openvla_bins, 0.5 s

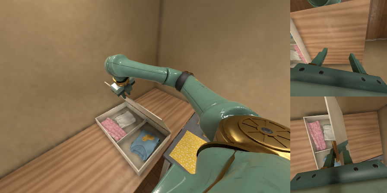R -105 -10 542, -2 49 87, 66 -65 38, 24. L -430 276 214, 2 73 68, -90 32 -31, 70. Base. Head -42 36. Camera 650, 0 -81 -59

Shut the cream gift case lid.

108 156 122 140 135 118 54 128 128 128 128 128 128 161 128 128 128 128 128
